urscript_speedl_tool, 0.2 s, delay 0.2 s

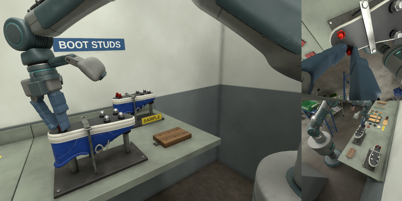R -265 163 414, 14 99 -1, 98 -14 -12, 14. Camera 353, -2 25 97, 100 7 0

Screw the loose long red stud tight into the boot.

speedl(in_tool([-0.015, -0.005, 0.004, -0.03, -0.32, 2.22]), a=5)
rq_move(229)
